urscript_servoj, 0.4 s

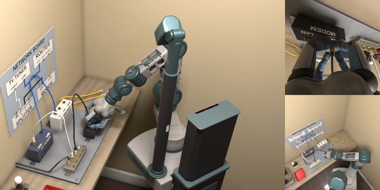R joints 24 -110 -8 139 14 15 -30, 316 299 92, 27 51 -82, -37 84 40, 26, tips 0 -23 157, 23 0 157, 0 22 158, -22 0 157. Torso joints 552. Base. Camera -909 912 1312, 64 -47 -61, -55 -83 7
servoj([0.4262, -1.9266, -0.1310, 2.4277, 0.2424, 0.2689, -0.5205])
rq_move(213)
set_thumb([0.000, -0.023, 0.157])
set_index([0.023, 0.000, 0.157])
set_middle([0.000, 0.022, 0.158])
set_ring([-0.022, 0.000, 0.157])
set_torso([0.552])
set_base([0.000, 0.000, 0.0000])

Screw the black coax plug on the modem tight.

servoj([0.5627, -1.3640, 0.1447, 2.1373, -0.6479, 0.4894, -1.5319])
rq_move(210)
set_thumb([0.000, -0.024, 0.157])
set_index([0.023, 0.000, 0.158])
set_middle([0.000, 0.024, 0.157])
set_ring([-0.022, 0.000, 0.158])
set_base([0.000, 0.000, -0.0005])
